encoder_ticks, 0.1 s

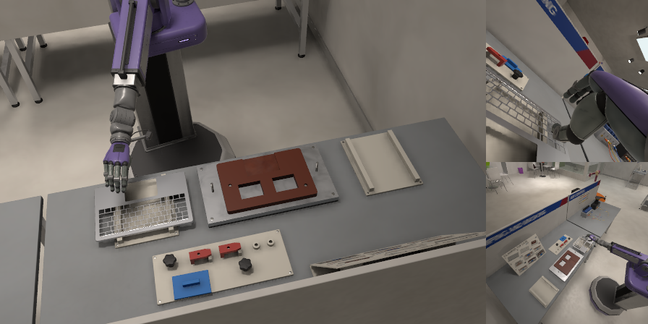R joints 24 69 24 -36 9 27, 684 -255 118, 58 -28 -77, 76 -16 63, 52, tips 15 14 122, 21 81 123, 4 81 123, -12 82 119, -27 83 106. Torso joints 701. Base. Camera 1678 -183 1283, -62 20 -76, 36 93 -4
2327,2838,24,1641,2148,2356,52,15,14,122,21,81,123,4,81,123,-12,82,119,-27,83,106,701,0,0,2048

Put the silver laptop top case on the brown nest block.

2366,2803,17,1490,2290,2526,52,15,14,122,21,81,123,4,81,123,-12,82,119,-27,83,106,701,0,0,2048
